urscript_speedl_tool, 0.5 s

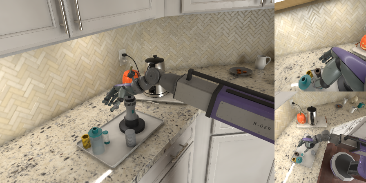R -146 428 751, -65 66 -39, -52 0 86, 61, tips 15 10 122, 21 85 123, 4 86 123, -12 85 119, -28 86 105. Camera 1535, -3 45 89, 100 6 0

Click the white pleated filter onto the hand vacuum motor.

speedl(in_tool([-0.064, 0.007, 0.108, 0.02, -0.02, -0.03]), a=5)
rq_move(88)
set_thumb([0.000, 0.000, 0.000])
set_index([0.000, 0.000, 0.000])
set_middle([0.000, 0.000, 0.000])
set_ring([0.000, 0.000, 0.000])
set_little([0.000, 0.000, 0.000])
